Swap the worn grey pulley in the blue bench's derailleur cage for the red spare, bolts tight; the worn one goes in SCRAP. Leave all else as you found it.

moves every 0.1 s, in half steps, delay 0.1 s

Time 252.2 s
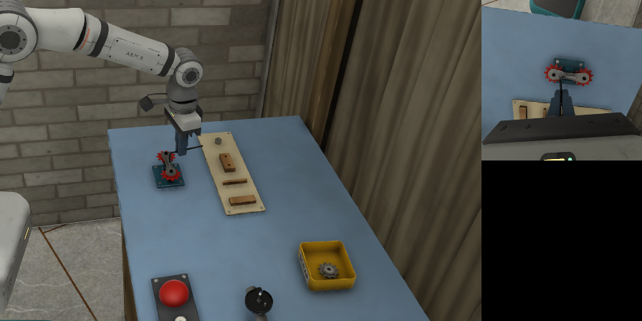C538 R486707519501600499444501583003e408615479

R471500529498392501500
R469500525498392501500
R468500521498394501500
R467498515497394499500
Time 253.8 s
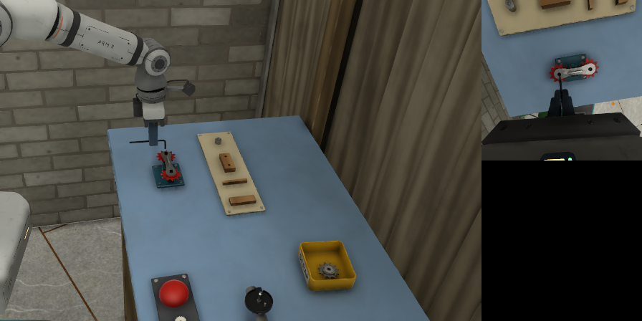C538 R468708526503600497524496403003e397611478

R500504500
hold
hold
hold
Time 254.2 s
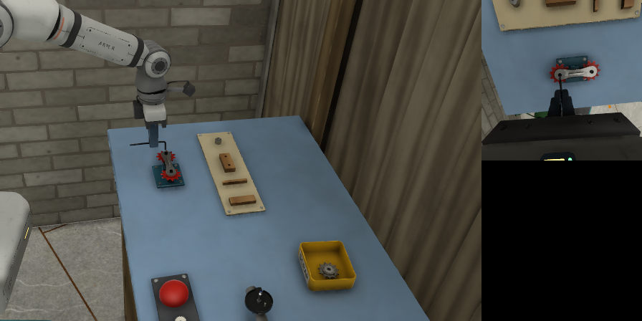C538 R468709526503600497528496404003e398611478

R500500500
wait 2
R500504500
R502508499
R503510501
R503510501
R500508500
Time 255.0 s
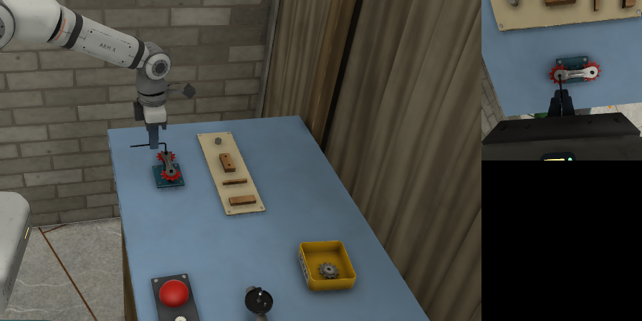C538 R469710526503600497527496404003e398611479

R500506500500502500500
R498504504500514500500
R498504508498530501500
R498504511498538501500
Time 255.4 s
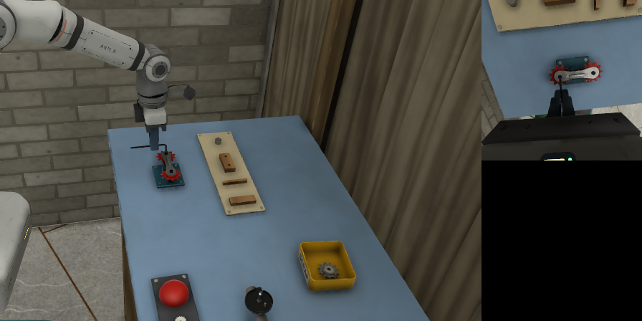C538 R469711526504600497524496403003e399612479

R498504511500540500500
R499504510500538500500
R501502509501538502500
R501502509501540502500
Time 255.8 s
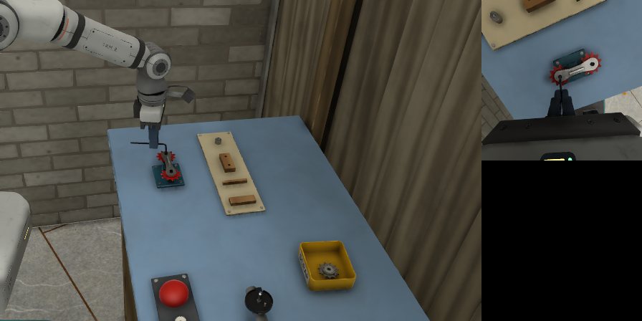C538 R468712528503600496497496400003e399612481

R504502509501540502500
R504504509498540501500
R505504511498540501500
R505504511500540500500
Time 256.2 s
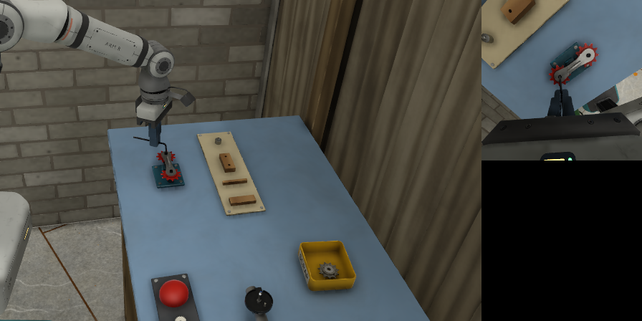C538 R469712530501600495469496405003e401613482

R504504509501538502500
R504502507501538502500
R504502507500540500500
R507502507500540500500
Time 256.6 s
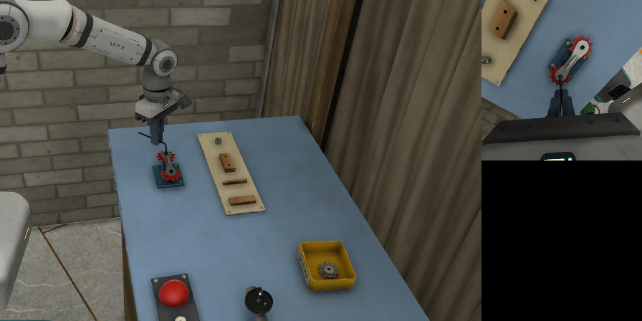C538 R470712532500600495445496417003e403614484

R509502506500540500500
R509502506500540500500
R509502506500536500500
R505502504500524500500
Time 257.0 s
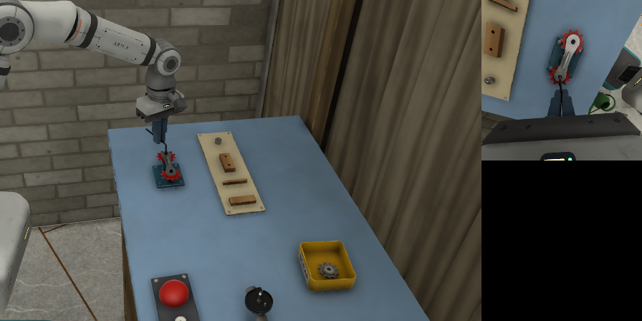C538 R471712534498600496423496436003e404615485

hold
hold
R498502497500490500500
R495502496500480500500
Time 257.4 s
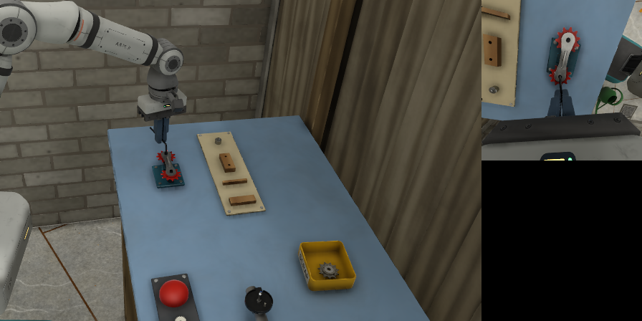C538 R472712534498600496417496444003e405615485

R495502496500476500500
R495500496500478500500
R498500497500486500500
hold
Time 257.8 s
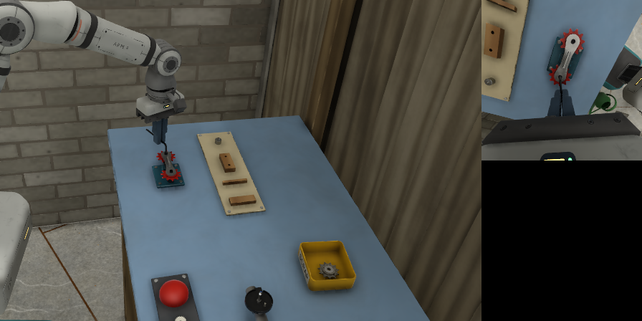C538 R471712534499600496426496432003e404615485

hold
hold
hold
R501500502500508500500
R504500502500520500500
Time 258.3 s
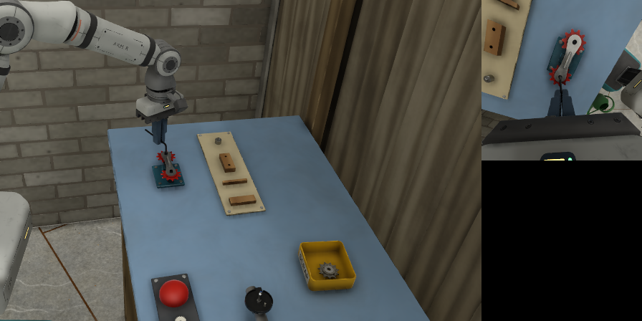C538 R471712534499600496428496431003e404615485

R509500506498544501500
R515500509500564500500
R517500508500574500500
R520500506500576500500
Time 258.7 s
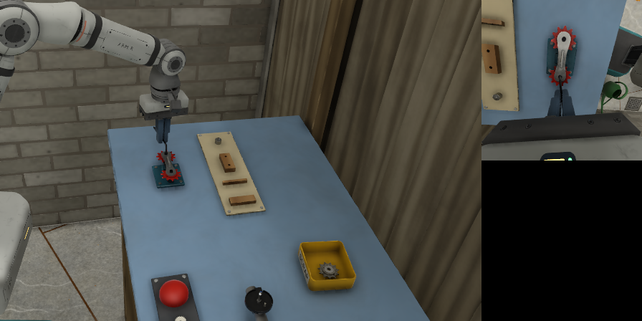C538 R473712535497600496409496460003e406616486

R521500503500578500500
R522502500500578500500
R521502498499578498500
R521502496497578499500
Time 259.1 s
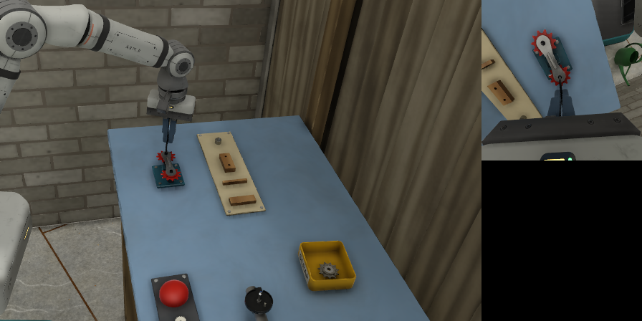C538 R477712535495600499401495513003e409617487

R521502491500578500500
R519502490500580500500
R518502488500580500500
R517502486498580501500
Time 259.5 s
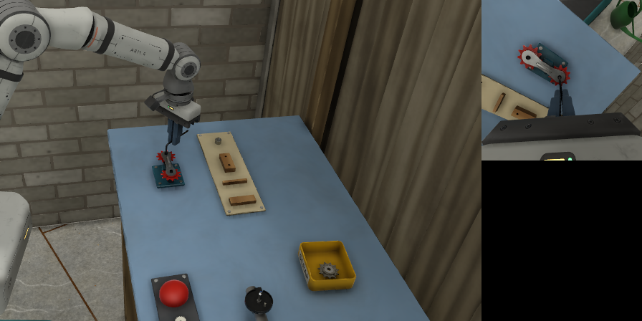C538 R481712534495600502422495563003e411618486

R517502482498580501500
R515502478497580499500
R512502478497580499500
R511502476497578499500
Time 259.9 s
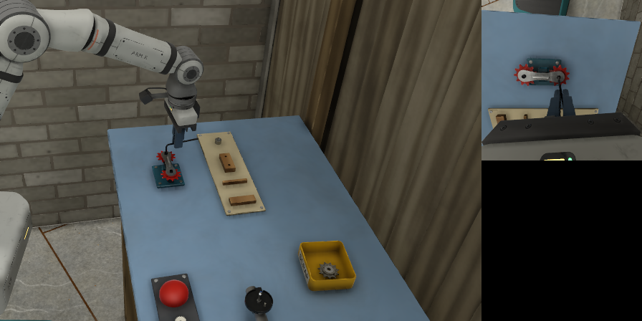C538 R483712531496600504466495594005e412618484

R506502477498564501500
R506502480498546501500
R503504483497526499500
R504504488497512499500
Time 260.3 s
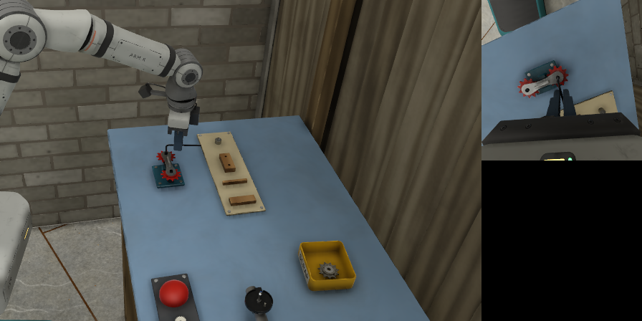C538 R483712529497600505503495600006e411617483

hold
hold
R502504484497518499500
R501504480497536499500
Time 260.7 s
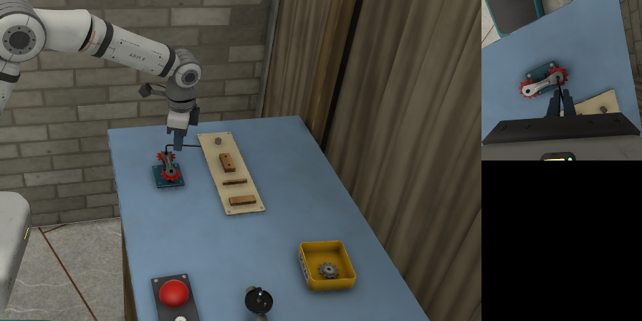C538 R483712529498600505506495600006e411617482

R499504472498558501500
R495504467497574502500
R489504464497584502500
R482504466497586502500
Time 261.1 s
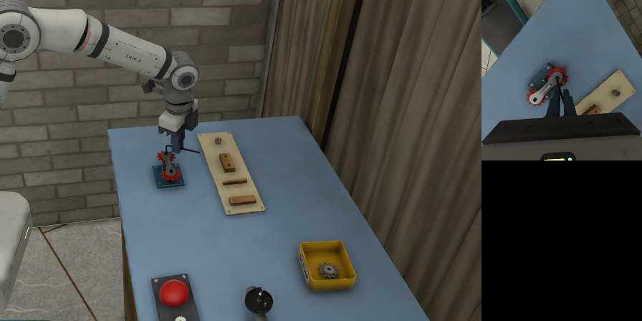C538 R483712526501600506545494589007e409616481

R476504468498586504500
R470504469496586505500
R464504474497586507500
R460504479497584507500
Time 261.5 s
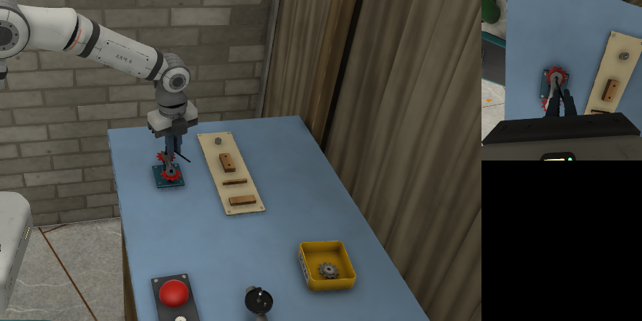C538 R481712523505600506587493549008e404613478

R456504484498584508500
R453504490498582508500
R453504495499568510500
R457504500499550510500
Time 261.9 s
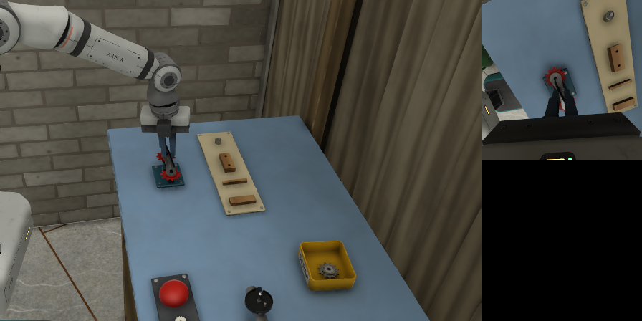C538 R478712521509600503600492495010e400612477

R461504502499528510500
hold
hold
R469504501499494510500
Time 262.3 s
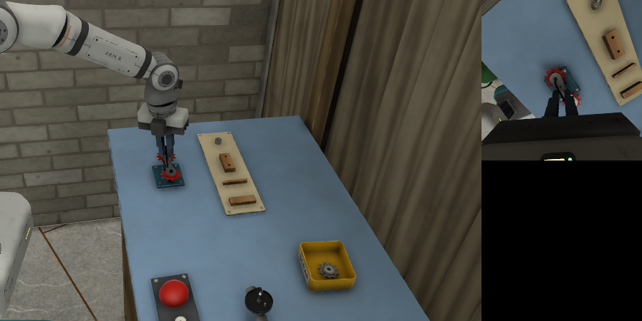C538 R477712521509600502598492480011e399611477

R474504498499482510500
R479504497498472508500
R485504495498466508500
R491504497499464506500
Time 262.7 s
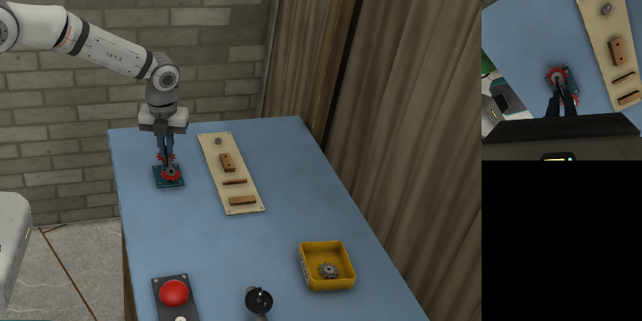C538 R477712521507600502600493495007e400612477

R496504498499464506500
R502504499499466506500
R506504498498466504500
R507504500498472501500
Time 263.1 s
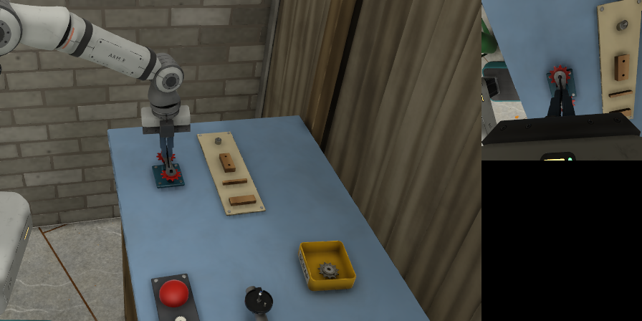C538 R478712521504600503598495521003e402612477

R507502500500480500500
hold
R502502499
hold
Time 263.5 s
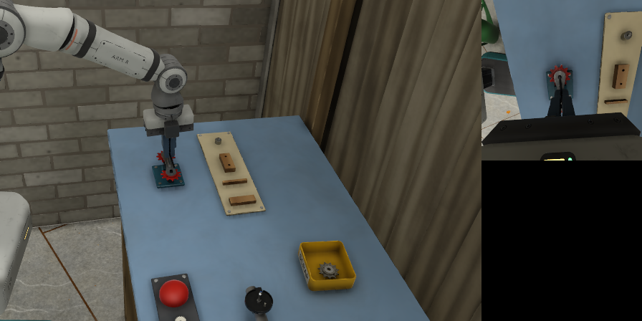C538 R479712521503600504595496532003e403613477

hold
R502498499
R500496500
R500492500
R500490500500498500500
R500492500
R500494500
